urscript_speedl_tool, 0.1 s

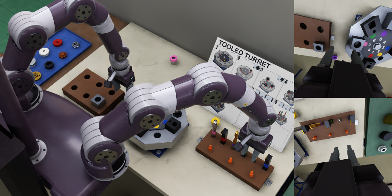R 299 1179 711, -2 100 0, 77 2 -64, 28. L -140 1205 1023, 0 100 0, 77 0 -64, 58. Base. Camera 1362, -3 77 63, 100 4 0

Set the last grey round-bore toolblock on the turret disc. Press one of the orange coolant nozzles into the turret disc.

speedl(in_tool([0.055, 0.050, 0.261, 0.00, 0.00, 0.00]), a=5) # right
rq_move(178) # right
speedl(in_tool([-0.108, -0.246, 0.046, 0.00, 0.00, 0.00]), a=5) # left
rq_move(98) # left
set_base([0.000, 0.000, 0.00])
